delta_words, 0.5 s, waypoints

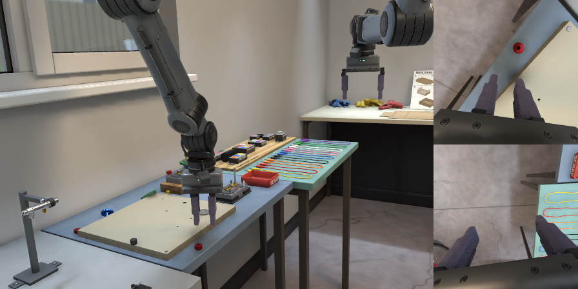R 453 140 1260, 0 100 0, -92 0 40, 94. L -51 385 917, 0 100 0, -100 0 8, 29. Base. Camera 1239, -1 21 98, 100 6 0

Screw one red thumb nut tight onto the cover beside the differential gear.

R right 0 L left 13 down 12 near 52 ccw 3 B500500500
